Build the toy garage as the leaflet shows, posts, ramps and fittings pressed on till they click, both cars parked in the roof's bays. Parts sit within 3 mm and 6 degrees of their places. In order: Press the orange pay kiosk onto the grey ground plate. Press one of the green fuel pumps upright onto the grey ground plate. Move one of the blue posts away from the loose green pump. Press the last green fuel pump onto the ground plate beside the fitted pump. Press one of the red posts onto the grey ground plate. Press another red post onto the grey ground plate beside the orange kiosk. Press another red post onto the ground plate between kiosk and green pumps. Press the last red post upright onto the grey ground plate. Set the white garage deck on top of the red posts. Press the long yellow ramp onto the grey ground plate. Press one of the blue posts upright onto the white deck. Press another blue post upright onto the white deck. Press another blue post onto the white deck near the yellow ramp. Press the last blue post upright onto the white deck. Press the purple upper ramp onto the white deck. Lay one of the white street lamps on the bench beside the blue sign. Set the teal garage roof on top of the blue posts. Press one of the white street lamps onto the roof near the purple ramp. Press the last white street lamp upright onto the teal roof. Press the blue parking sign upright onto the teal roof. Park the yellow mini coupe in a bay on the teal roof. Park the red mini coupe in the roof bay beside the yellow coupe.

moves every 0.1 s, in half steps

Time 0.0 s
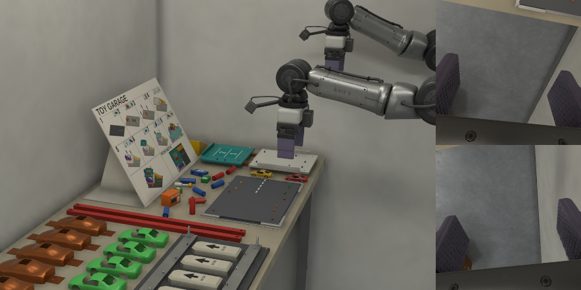C518 R584601727500600500531500595094e661583729 L543628625500600500531500595094e620586595

hold
L502496500501502504500
L506490501503504508500
L514478502506510517500
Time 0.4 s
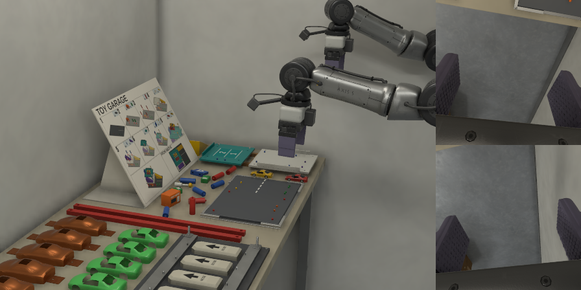C518 R584601727500600500531500595094e661583729 L544626625495600502533500594094e621587594

L522464505511518528500
L532450506517524538500
L539436507523530545500
L541434507525530545500
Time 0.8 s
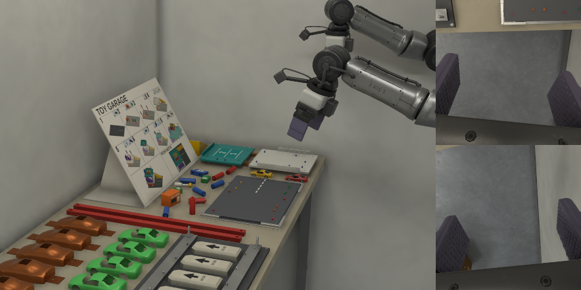C518 R584601727500600500531500595094e661583729 L552614626468593519551500586094e636592586

L535442508523526539500
L525458507519518529500
L515472506514512518500
L508486503507506509500
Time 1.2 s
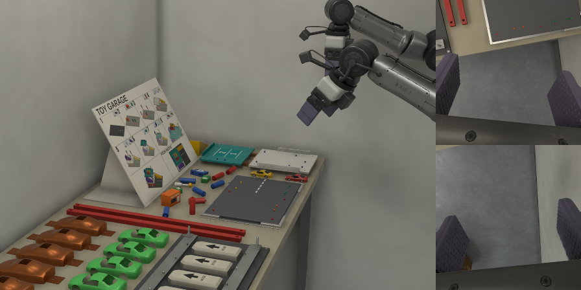C518 R584601727500600500531500595094e661583729 L557606628455582535561500579094e647594578

hold
L500498500
hold
L500500500
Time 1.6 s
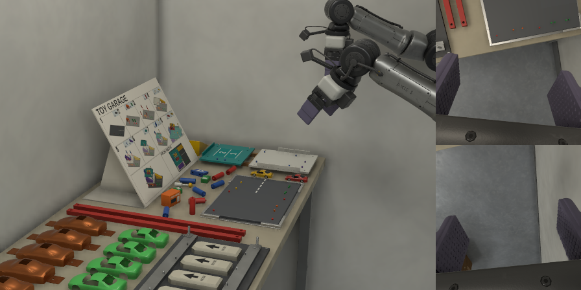C518 R584601727500600500531500595094e661583729 L557605628454582535561500579094e647594578

B501500503
B504500509
B507500518
B511500528
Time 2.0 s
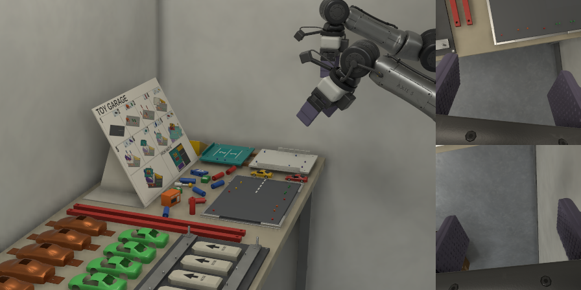C518 R579601724500600500527500596094e657583729 L555605623453582533558500581094e648594577

B514500537
B518499546
B521498553
B524497560
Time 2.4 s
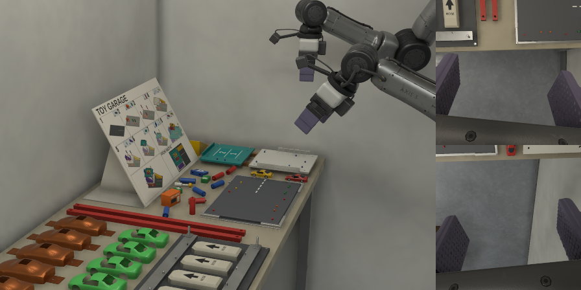C518 R559601710500600500513500599094e638583727 L551605607449582526546500589094e649594575

B527496566
B529494571
B531492574
B532490577
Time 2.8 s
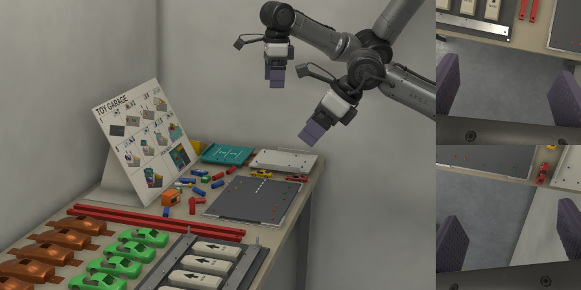C518 R534601687500600500491500600094e608583721 L548605585444582514525500597094e651594575

B531488579
B531486580
B530484580
B528482578
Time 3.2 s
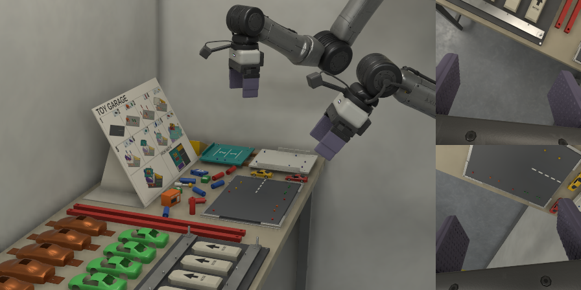C518 R515601663500600500470500595094e577583709 L551605566443582502504500600094e654594579

B526481576
B524481572
B521482567
B517483561
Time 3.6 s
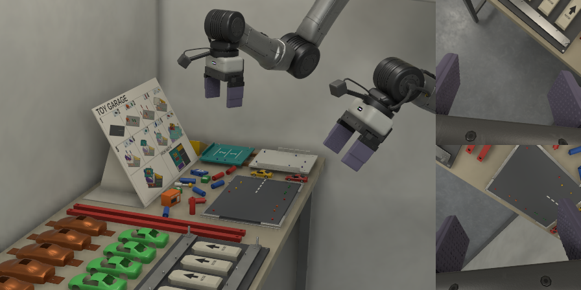C518 R503601637500600500449500586094e552583696 L559605551444582489482500598094e656594586

B514484554
B512486547
B509488539
B506490531
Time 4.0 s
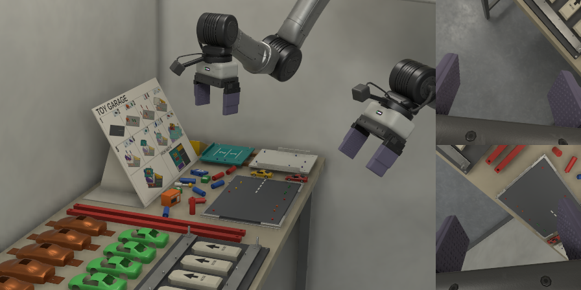C518 R498601619500600500436500577094e539583686 L568605543446582480466500594094e658594592

B505493522
B503496512
hold
hold
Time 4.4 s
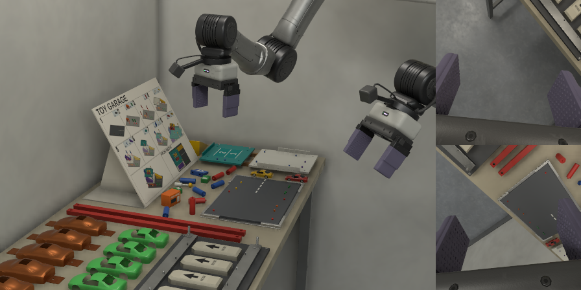C518 R498601615500600500434500575094e535583682 L570605541447582479463500593094e659594594

hold
hold
hold
R500502500 L500502500
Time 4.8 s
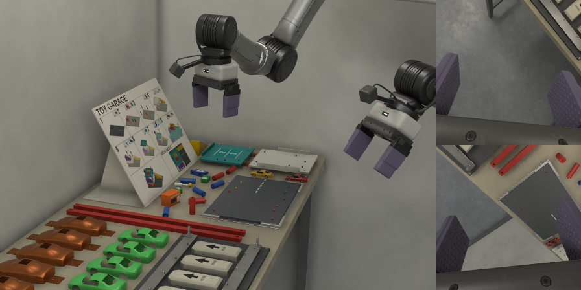C518 R498601615500600500434500575094e535583683 L570605541447582479463500593094e659594594

R500510500e500510500 L500510500e500510500
R500524500e500524500 L500524500e500524500
R502538500e500536500 L500538500e500536500
R500546500e502542502 L500546500e502540502
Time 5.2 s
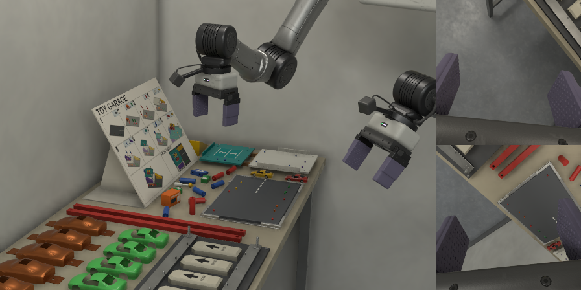C518 R498608615500600500434500575094e535587683 L569612541447582479463500593094e659598594

R500550500e502542502 L500548500e502542502
R500544500e500542500 L500544500e502540500
R500542500e500540500 L500542500e502540500
R500538500e500540500 L500538500e500540500
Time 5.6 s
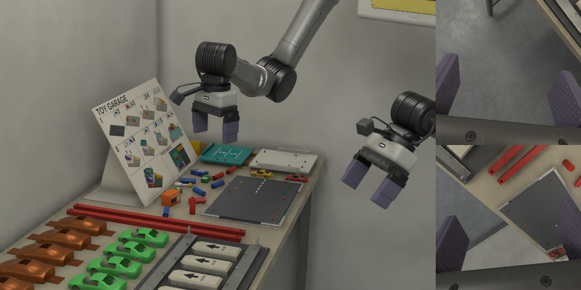C518 R498618615500600500434500575094e536597683 L569622541447582479463500593094e659607594

R500540500e500540500 L500540500e500540500
R500540500e500540500 L500540500e500540500
R500538500e500540500 L500538500e500540500
R500536500e500540498 L502538500e500540500
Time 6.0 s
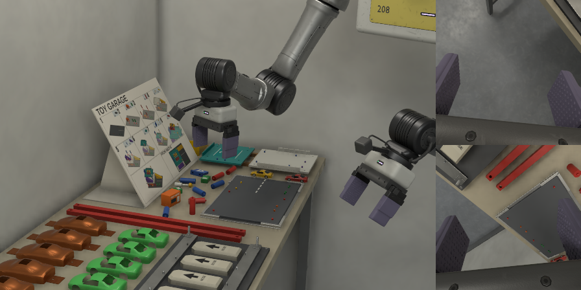C518 R498627615500600500434500575094e536605683 L570630541447582479463500593094e659616594

R500538500e500540498 L500538500e500540500
R500540500e498540500 L500540500e500540500
R500534500e498540500 L500534500e498540498
R500522500e496532498 L500522500e496534498
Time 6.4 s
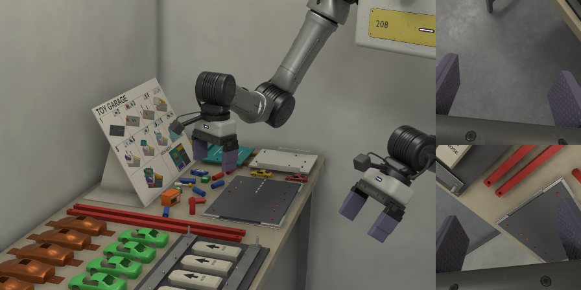C518 R498634615500600500434500575094e536614683 L570638541447582479463500593094e659625594

Re498516498 Le498518498
hold
hold
R500502500
hold
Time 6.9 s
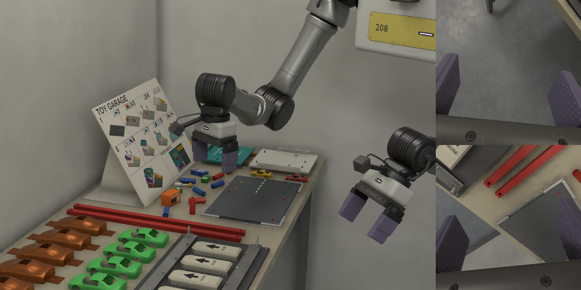C518 R498635615500600500434500575094e535616683 L570639541447582479463500593094e659627594

R498502502500500500460 L500502500
R495508511500498500460
R487518527500496500460
R474532547500494500500
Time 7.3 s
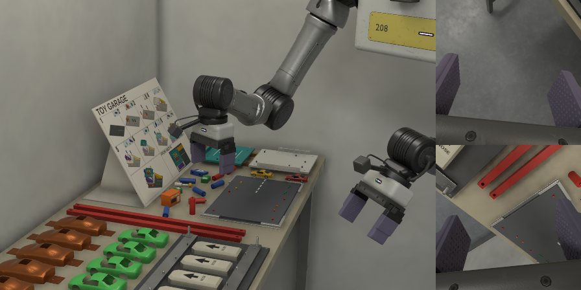C518 R496637619500600500432500574086e535616685 L570639541447582479463500593094e659627594

R461544568500490500460
R455554585500486500460
R450562595500484500500
R447564598500486500500
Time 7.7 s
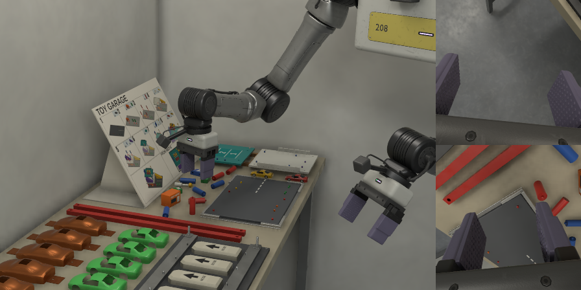C518 R486650638501600500425500566050e534616701 L570639541447582479463500593094e659627594

R446564598500486500500
R448564596500484500500
R448562594500486502500
R453556587500488502500
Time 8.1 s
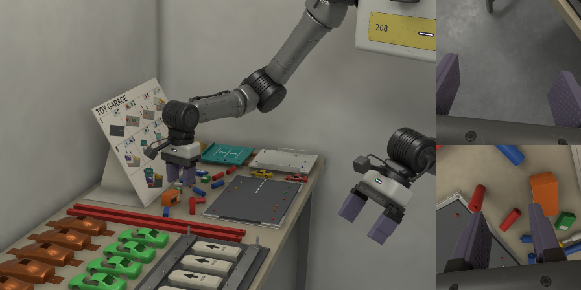C518 R474664659500600500418500558042e532612716 L570639541447582479463500593094e659627594

R461546572500488500500
R474532549500492500500
R484518528500496500500
R495508511
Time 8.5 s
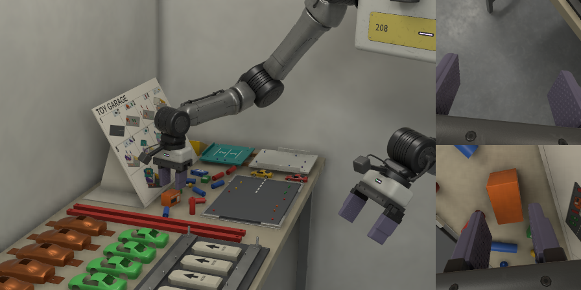C518 R469670669501600500415501553042e531610721 L570639541447582479463500593094e659627594

hold
R500500500
hold
R500502500
R498508498
R499514494500500502500
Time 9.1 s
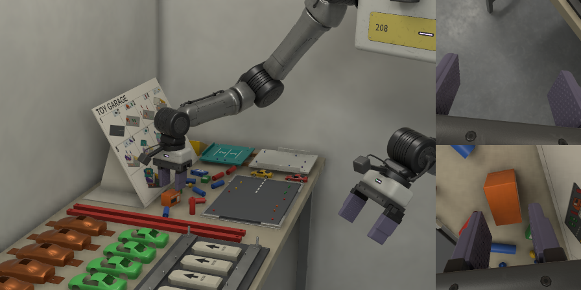C518 R469671669501600500415500553042e531610720 L570639541447582479463500593094e659627594

R497526490
R495534489
R497532490
R499526496
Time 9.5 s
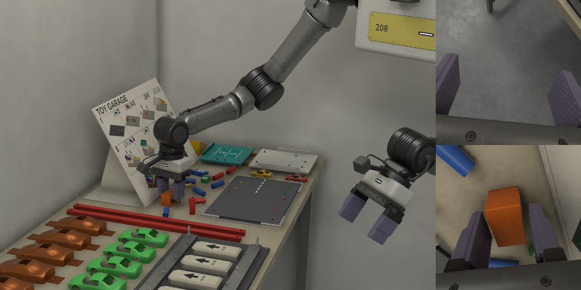C518 R468676667500600500415500553042e531611716 L570639541447582479463500593094e659627594

R500518498
R500510500
hold
hold
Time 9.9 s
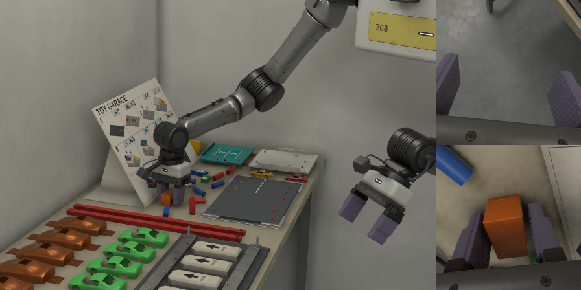C518 R468680667500600500415500553042e531611715 L570639541447582479463500593094e659627594

R500500500502500500460
R500500500502500500460
R500500500500500500460
hold
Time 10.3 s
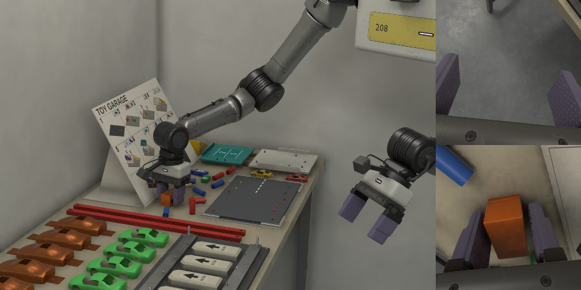C518 R468680667500600500415499553039e531611715 L570639541447582479463500593094e659627594

R500500500500500500461
hold
hold
hold
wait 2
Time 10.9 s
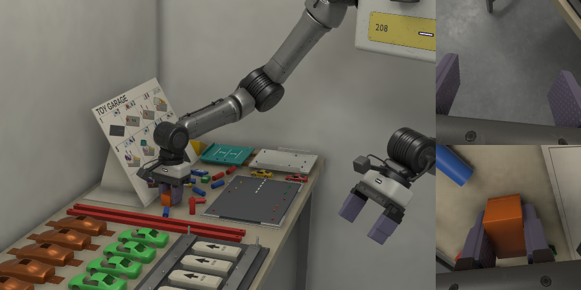C518 R468680667500600500415499553029e531612715 L570639541447582479463500593094e659627594

R500490500
R502480500
R512468499500498500500
R529460496500496500500
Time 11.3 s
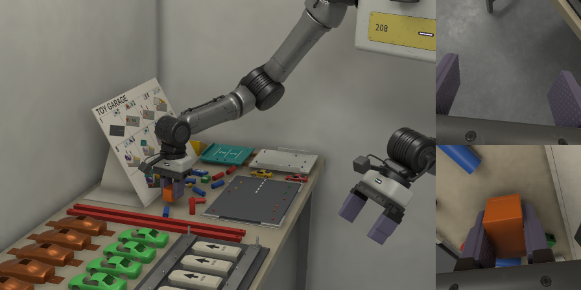C518 R470674666499600500415499552029e531611717 L569639541447582479463500593094e659627594

R556464491500494500500
R580476486500492500500
R605488483500490498500
R619496481500488498500
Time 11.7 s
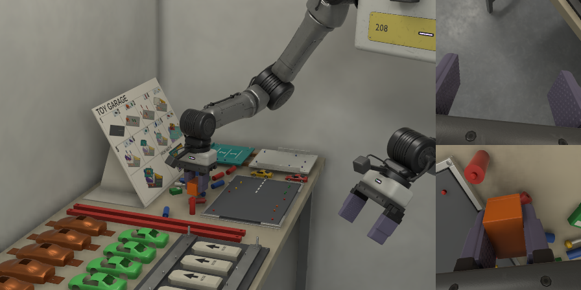C518 R489669663499600501411499546029e539613725 L570639541447582479463500593094e659627594

R626502479500488498500e563518526
R624502479500488498500e564518520
R624502477498488498500
R622502479500488500500
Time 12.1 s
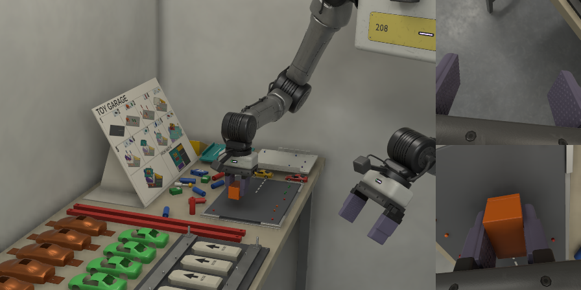C518 R513670659500600500408500539029e553616730 L570639541447582479463500593094e659627594

R615504480500488500500
R603508483500488498500
R578514488500492498500
R551520492500496500500
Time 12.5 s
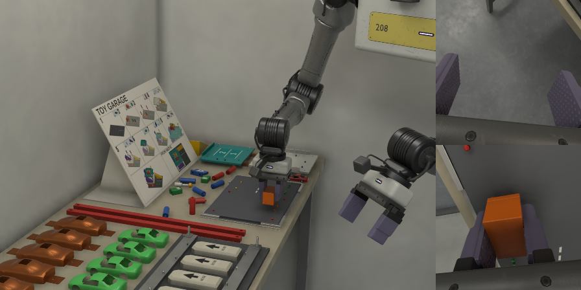C518 R537672655500600501405500531029e563618732 L570639541447582479463500593094e659627594

R525518495
R508514499
R500508500
hold
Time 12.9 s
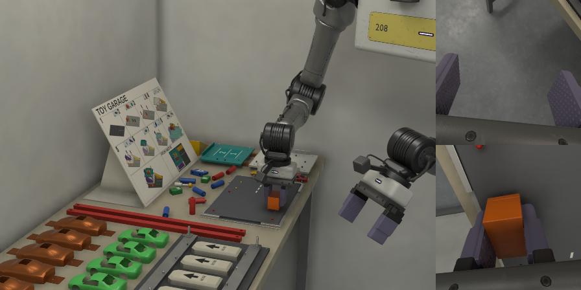C518 R539675655500600500405500531029e565619731 L570639541447582479463500593094e659627594

hold
R500502502500498500500
R502504502
R502506502
R502506500
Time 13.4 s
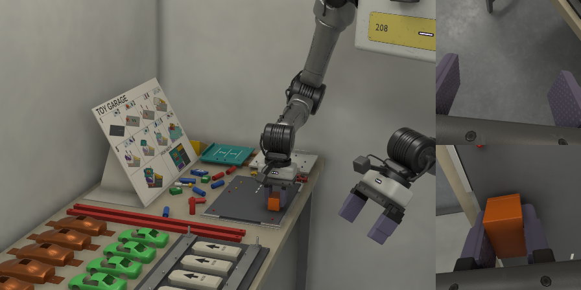C518 R539675655500600500405500530029e565619731 L570639541447582479463500593094e659627594

R500506500
R500508500
R500512500
R500516500
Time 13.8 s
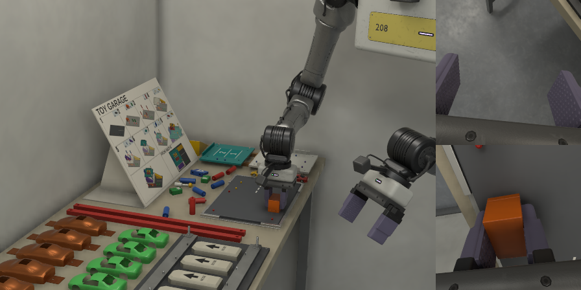C518 R539677655500600500405500530029e565619731 L570639541447582479463500593094e659627594

R500524500
R500532500
hold
hold
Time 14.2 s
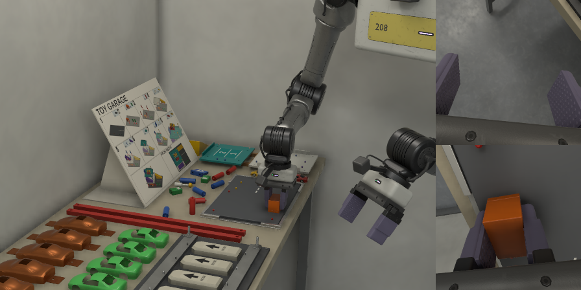C518 R539677655500600500405500530029e566619731 L569639542447582479463500593094e659627594

R500518500
R500506500
R500502500
hold
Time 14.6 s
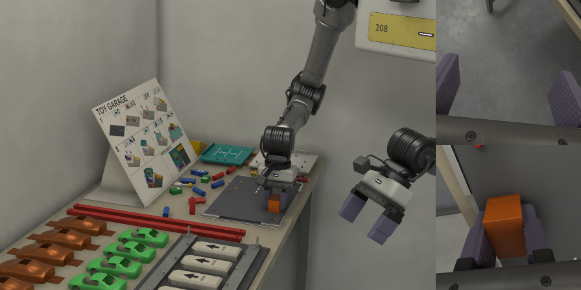C518 R539677655500600500405500530029e565619731 L570639541447582479463500593094e659628594

hold
hold
R500502500500500500510
hold
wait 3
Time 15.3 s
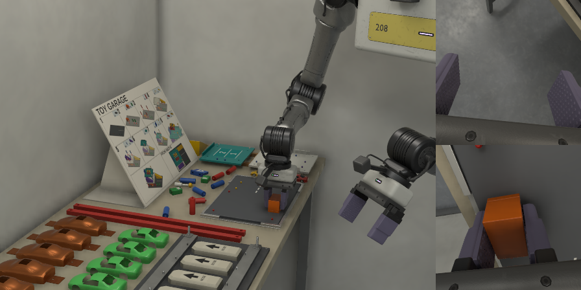C518 R539677655500600500405500530036e566619731 L570639541447582479463500593094e659627594

hold
hold
hold
R500490500
R500478500
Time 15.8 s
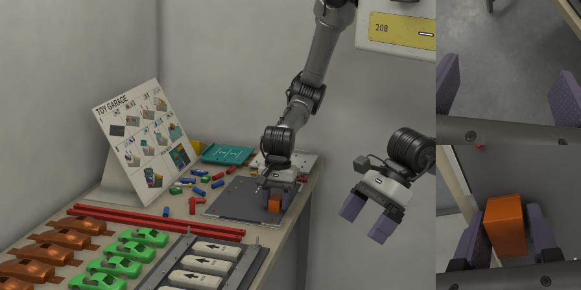C518 R539676655500600500405500530039e565619731 L570639541447582479463500593094e659627594

R498462500
R494448503500502500500
R478446511496508501500
R459456519490514503495
